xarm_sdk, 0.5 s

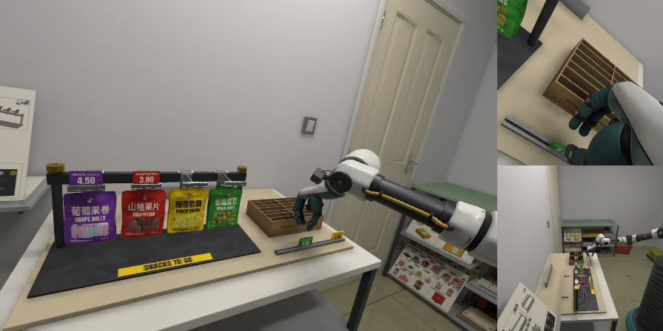R 469 -615 946, 0 0 -100, 90 -43 0, 17, tips 15 31 124, 24 62 125, 6 63 125, -10 40 66, -22 39 60. Base. Camera 280 -29 1230, 56 -80 -24, -79 -60 14
arm.set_servo_cartesian([468.6, -614.9, 945.6, -179.9, -0.2, 64.6])
arm.set_gripper_position(147)
arm.move_thumb(15.1, 31.0, 124.2)
arm.move_index(23.8, 62.5, 124.9)
arm.move_middle(6.2, 62.7, 125.0)
arm.move_ring(-10.0, 40.2, 66.0)
arm.move_little(-21.7, 39.2, 59.7)
base.move(0.0, 0.0, 0.0)

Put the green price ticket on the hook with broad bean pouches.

arm.set_servo_cartesian([457.6, -635.3, 925.9, -180.1, -0.1, 64.5])
arm.move_thumb(15.3, 30.9, 124.2)
arm.move_index(23.8, 62.5, 124.8)
arm.move_middle(6.2, 62.8, 125.0)
arm.move_ring(-10.0, 40.2, 65.4)
arm.move_little(-21.5, 39.3, 59.6)
base.move(0.1, 0.1, 0.0)
